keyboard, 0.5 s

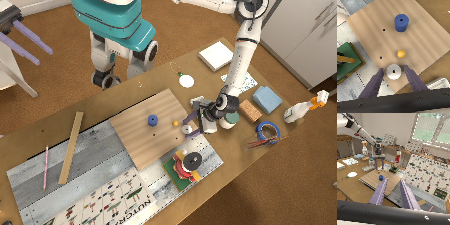R -337 464 392, 80 40 -45, -49 0 -87, 40. L 170 762 284, -34 94 -2, -9 -1 100, 65. Base. Camera 801, 10 90 43, 99 -11 0

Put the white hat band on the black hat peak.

L> r9 s1 x29
